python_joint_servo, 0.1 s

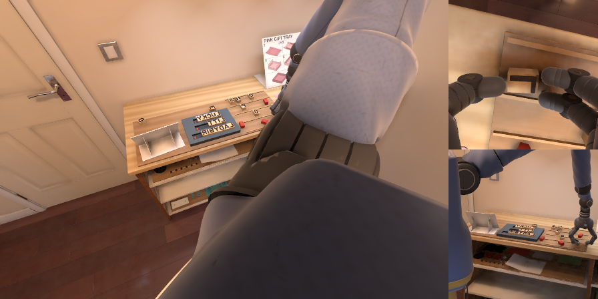R joints 4 119 -72 101 -20 18 31, 228 -938 27, 1 0 -100, 48 88 0, 38, tips 0 -31 159, 15 29 161, -15 29 160. Torso joints 740. Base. Head -59 51. Camera 91 -76 710, 33 -53 -78, -86 -52 0
arm.servo_j([0.067, 2.085, -1.251, 1.766, -0.357, 0.319, 0.547])
arm.gripper.move(0.038)
arm.move_thumb(0.000, -0.031, 0.159)
arm.move_index(0.015, 0.029, 0.161)
arm.move_middle(-0.015, 0.029, 0.160)
torso.move(0.740)
base.move(0.000, 0.000, 0.000)
head.move(-1.026, 0.889)

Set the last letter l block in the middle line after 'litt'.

arm.servo_j([0.067, 2.084, -1.250, 1.766, -0.358, 0.318, 0.547])
arm.gripper.move(0.036)
arm.move_thumb(0.000, -0.029, 0.159)
arm.move_index(0.015, 0.027, 0.160)
arm.move_middle(-0.015, 0.027, 0.160)
head.move(-1.024, 0.889)
